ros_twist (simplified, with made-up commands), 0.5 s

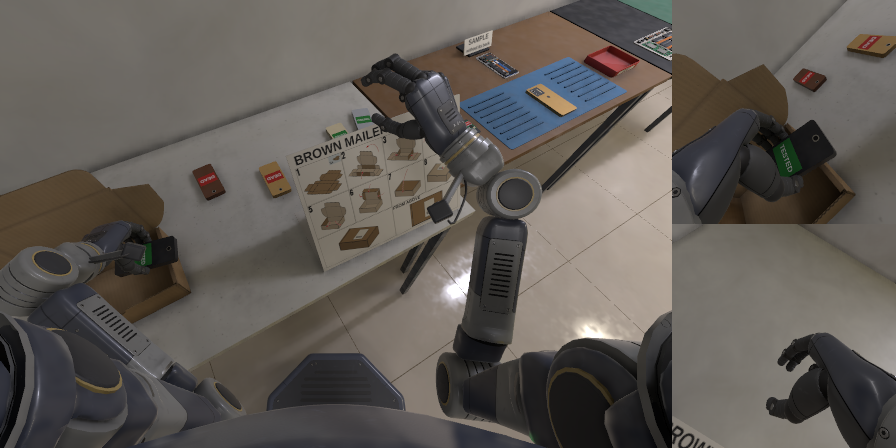R 498 -62 391, 67 66 -34, 25 24 94, 47, tips 15 16 125, 24 77 125, 6 77 125, -10 40 66, -22 39 60. L 357 402 125, 7 -1 -100, -96 -28 -7, 52, tips 17 -13 124, 21 -80 125, 4 -80 125, -13 -80 122, -27 -75 110. Base. Head 0 59. Camera 100 1 683, 51 0 -86, 0 -100 0

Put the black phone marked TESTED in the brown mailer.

right_twist: {linear: {x: 0.000, y: 0.001, z: 0.000}, angular: {x: 0.00, y: 0.00, z: 0.00}}
right_gripper: {position: 0.047}
right_thumb: {thumb_x: 0.000, thumb_y: 0.000, thumb_z: 0.000}
right_index: {index_x: 0.000, index_y: 0.000, index_z: 0.000}
right_middle: {middle_x: 0.000, middle_y: 0.000, middle_z: 0.000}
right_ring: {ring_x: 0.000, ring_y: 0.000, ring_z: 0.000}
right_little: {little_x: 0.000, little_y: 0.000, little_z: 0.000}
left_twist: {linear: {x: -0.071, y: 0.155, z: -0.007}, angular: {x: -0.01, y: 0.14, z: 0.49}}
left_gripper: {position: 0.037}
left_thumb: {thumb_x: -0.002, thumb_y: -0.001, thumb_z: 0.000}
left_index: {index_x: 0.000, index_y: 0.000, index_z: 0.000}
left_middle: {middle_x: 0.000, middle_y: 0.000, middle_z: 0.000}
left_ring: {ring_x: 0.000, ring_y: 0.000, ring_z: 0.000}
left_little: {little_x: 0.000, little_y: 0.000, little_z: 0.000}
cmd_vel: {linear: {x: 0.000, y: 0.000}, angular: {z: 0.000}}
head: {pan: 0.00, tilt: 0.00}
